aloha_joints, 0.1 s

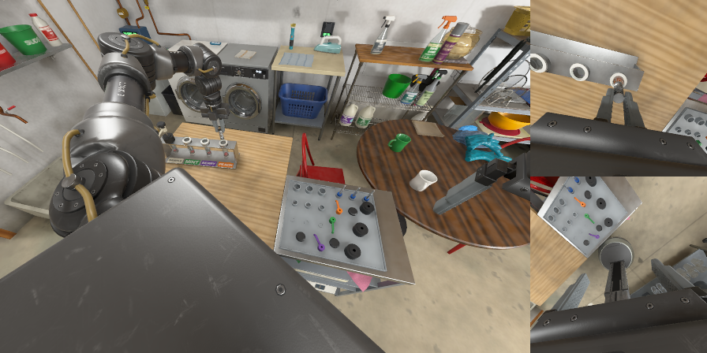R joints 158 15 -126 125 -40 46 -160, 367 -123 1359, 0 0 -100, 0 -100 0, 110. L joints 105 67 -125 70 -73 13 -52, 465 648 1068, 0 0 -100, 58 -82 0, 18. Torso joints 900. Base. Head 42 53. Camera 106 50 1587, 45 40 -80, 66 -75 0
[1.835, 1.167, -2.174, 1.219, -1.267, 0.220, -0.900, 0.17, 2.758, 0.263, -2.192, 2.187, -0.693, 0.802, -2.786, 1.00, 0.900, 0.000, 0.000, 0.000, 0.726, 0.924]

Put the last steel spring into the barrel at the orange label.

[1.807, 1.162, -2.172, 1.210, -1.243, 0.222, -0.898, 0.12, 2.757, 0.262, -2.192, 2.186, -0.693, 0.802, -2.786, 1.00, 0.900, 0.000, 0.000, 0.000, 0.726, 0.924]
